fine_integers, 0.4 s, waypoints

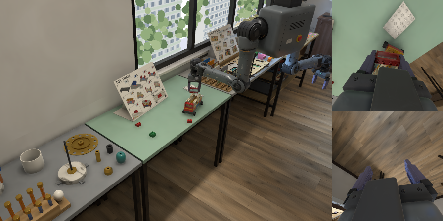R -56 -603 77, 0 0 -100, -97 26 0, 94. L 398 308 110, 0 0 -100, -69 -72 0, 63. Base. Camera -943 1493 1080, 69 -48 -54, -57 -82 0
-5561,-60305,7696,-19103,24932,-25,9400,39771,30751,11010,-29133,11662,-42,6312,0,0,0

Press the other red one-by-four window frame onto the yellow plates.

-5555,-60316,7702,-19101,24929,-24,9400,37646,28812,9722,-27255,15673,-26,5319,-4,-4,0
